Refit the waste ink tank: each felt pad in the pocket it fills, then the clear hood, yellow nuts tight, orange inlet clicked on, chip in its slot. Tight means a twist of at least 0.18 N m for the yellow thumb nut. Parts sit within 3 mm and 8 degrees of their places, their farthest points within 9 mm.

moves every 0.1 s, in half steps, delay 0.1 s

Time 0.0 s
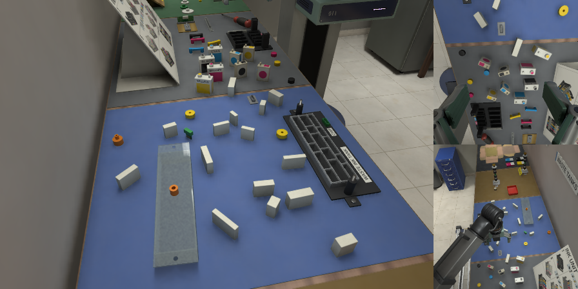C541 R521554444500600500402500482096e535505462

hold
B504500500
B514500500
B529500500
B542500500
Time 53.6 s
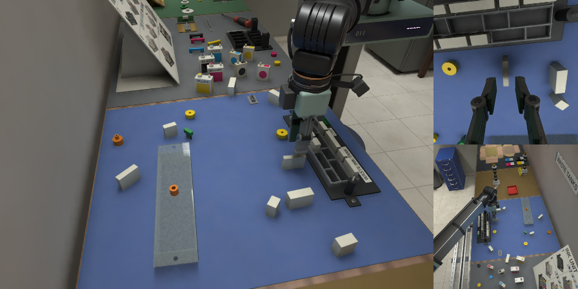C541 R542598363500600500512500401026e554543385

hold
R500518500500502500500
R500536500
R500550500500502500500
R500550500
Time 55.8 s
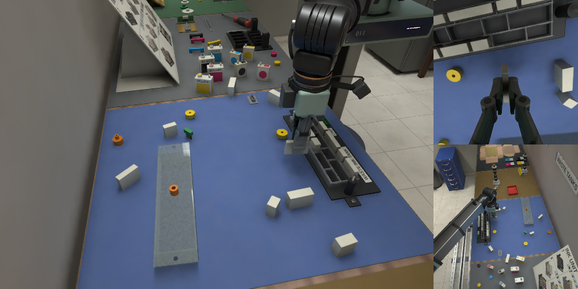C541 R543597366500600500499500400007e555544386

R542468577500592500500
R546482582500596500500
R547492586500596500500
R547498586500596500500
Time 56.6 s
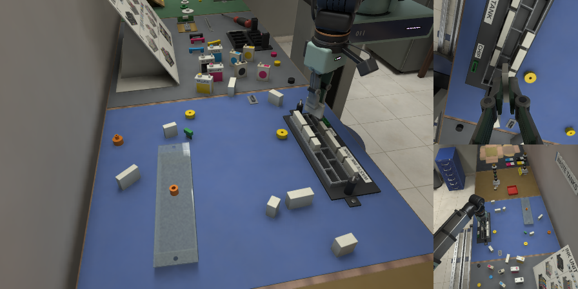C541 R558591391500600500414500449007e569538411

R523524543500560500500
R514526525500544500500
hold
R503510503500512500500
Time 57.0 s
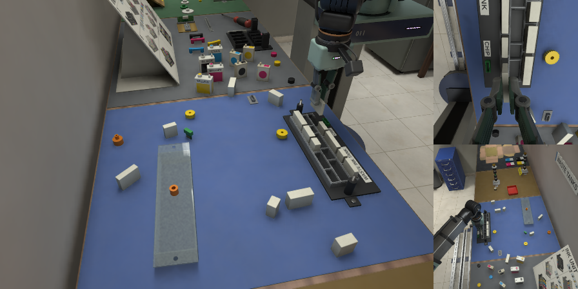C541 R561595398500600500402500479007e573541419

R501504502
hold
hold
hold
R500512500
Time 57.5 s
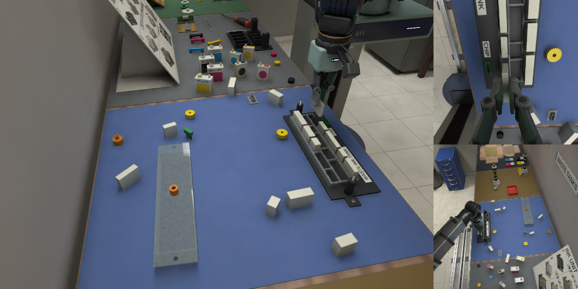C541 R561596398500600500402500482007e574542420

R501524502
R501534502
R501536502
R500534500
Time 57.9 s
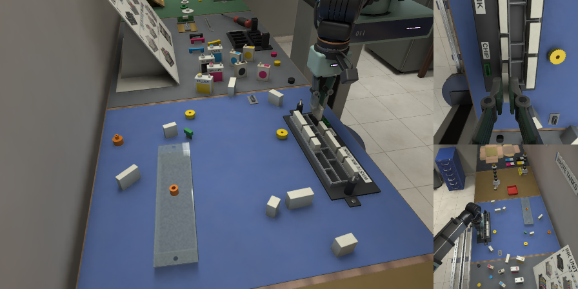C541 R562599399500600500402500482007e574544420

R500532500
R500530500
R500526500
R500522500
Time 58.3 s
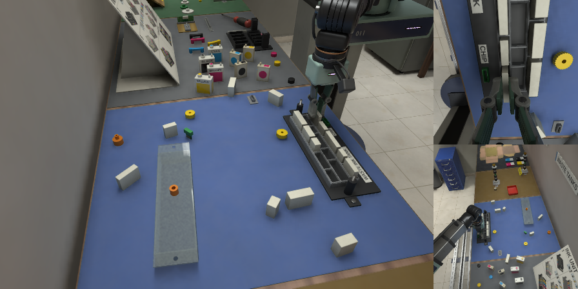C541 R562604399500600500402500482007e574549420

R500520500
hold
hold
hold
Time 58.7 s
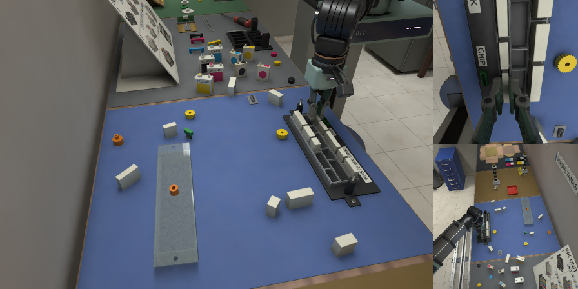C541 R562607399500600500402500482007e574551420

R500504500500500500511
hold
R500502500
R500496500
R498474501
R489456499500504500512
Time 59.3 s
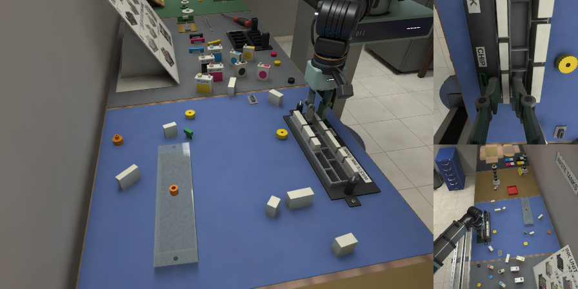C541 R562607399500600500402500482018e574551420

R452442496500520500500
R410440493500540500500
R372454491502556499500
R349472489502564499500
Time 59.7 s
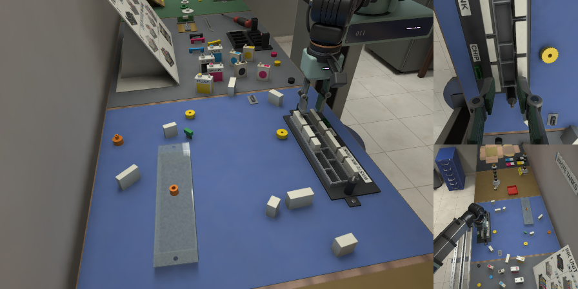C541 R556599398500600500400500491030e569545420

R338488488500566500500
R335496488500568500500
R333498489500568500500
R333500489500568500500
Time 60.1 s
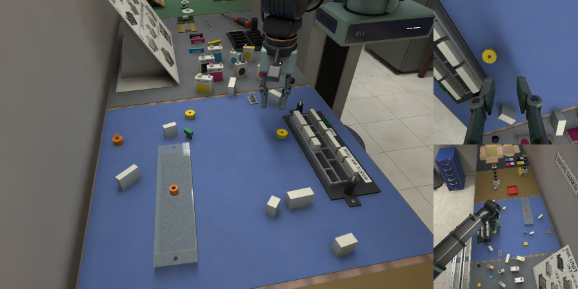C541 R531596396500600500404500526030e546541416

R333500489501568502500
R333500489501568502500
R335500488500568503500
R339500490500566503500
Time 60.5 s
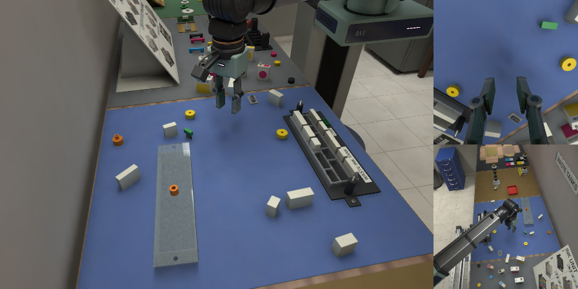C541 R505595394501600500420500560030e521541412

R355502490498560501500
R374506491500552500500
R405510494500540500500
R436514496500528500500
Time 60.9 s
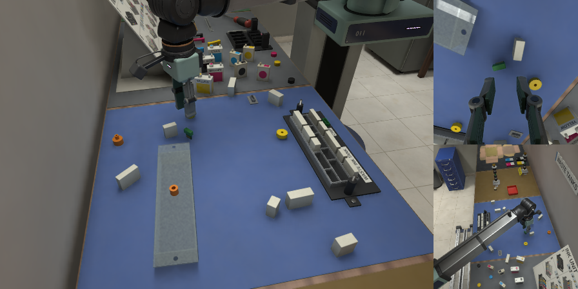C541 R481596393500600500445500584030e499541409

R465510499
hold
hold
hold
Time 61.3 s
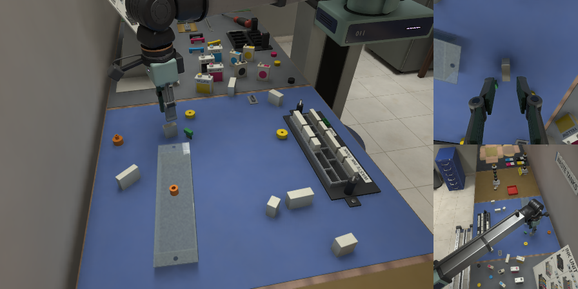C541 R472597392501600500456500590030e491542409

hold
R500518500501502502500
R500536500
R500550500
R500552500
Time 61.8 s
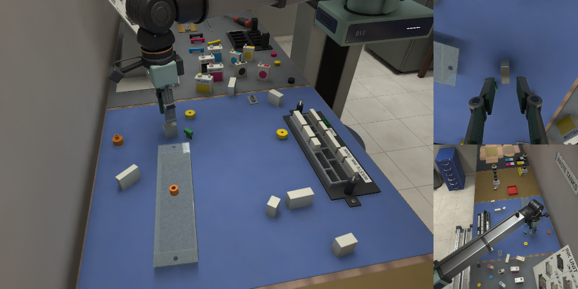C541 R472599392500600500456500590030e491544408

R500542500
R500530500500500500479
R500516500
R500510500
